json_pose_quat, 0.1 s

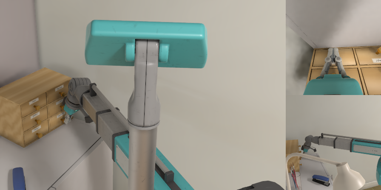R 854 65 837, 34 19 -92, -49 87 0, 0. Camera -711 498 1864, 78 -38 -49, -42 -91 3
{"arm": {"position": [0.854, 0.065, 0.837], "rotation": [0.193, -0.247, 0.948, 0.049], "gripper": 0.000}}

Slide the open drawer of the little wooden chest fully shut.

{"arm": {"position": [0.853, 0.064, 0.837], "rotation": [0.197, -0.247, 0.947, 0.051], "gripper": 0.040}}
